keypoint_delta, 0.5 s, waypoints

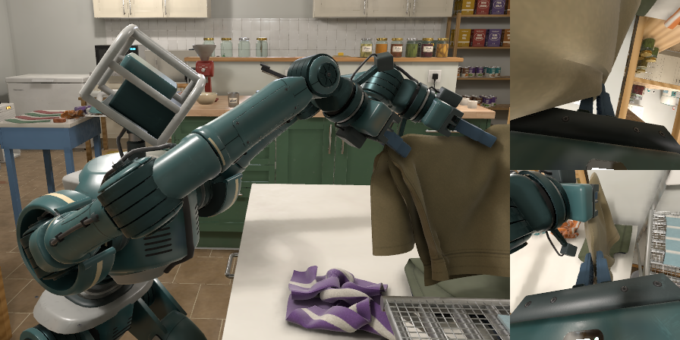R 241 182 757, 75 59 31, 38 0 -92, 7. L 412 178 812, 89 44 -15, 17 -1 99, 8. Base. Camera 1312, 0 28 96, 100 0 0

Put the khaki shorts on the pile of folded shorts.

R517508495510498483504498490 L523518488503484475501483485 B500500500
